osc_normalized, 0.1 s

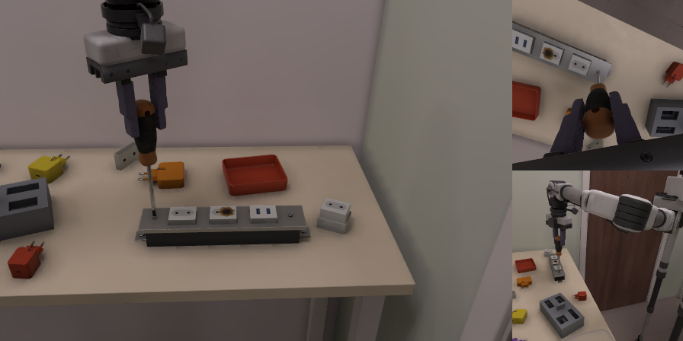R 703 21 197, -1 0 -100, -83 55 0, 28. Base. Camera 208 -280 474, 81 24 -53, 30 -95 2

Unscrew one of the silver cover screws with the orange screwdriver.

[-0.004, -0.002, 0.031, 0.000, 0.000, 0.000, 0.66, 0.000, 0.000, 0.000]
